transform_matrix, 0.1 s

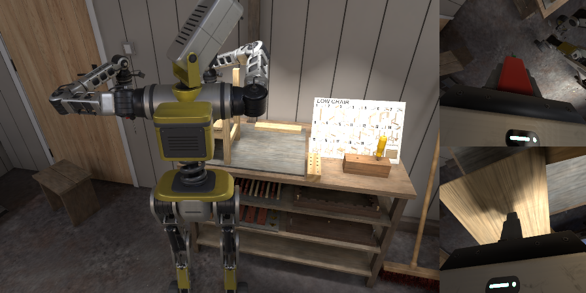R 494 -43 1016, -3 -8 -100, -29 -95 8, 0. L 356 339 1076, 0 0 -100, -87 -50 0, 42. Base. Camera -871 -172 1620, 84 7 -53, 5 -100 -4
right matrix: 0.957 -0.289 -0.033 0.494 -0.290 -0.954 -0.077 -0.043 -0.009 0.083 -0.997 1.016; gripper: 0.000
left matrix: 0.500 -0.866 -0.002 0.356 -0.866 -0.499 -0.002 0.339 0.001 0.003 -1.000 1.076; gripper: 0.042
base: 0.000 0.000 0.000

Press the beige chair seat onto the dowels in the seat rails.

right matrix: 0.957 -0.288 -0.025 0.538 -0.289 -0.954 -0.077 -0.050 -0.002 0.081 -0.997 1.016
left matrix: 0.499 -0.866 -0.002 0.356 -0.866 -0.499 -0.003 0.339 0.001 0.003 -1.000 1.077; gripper: 0.032
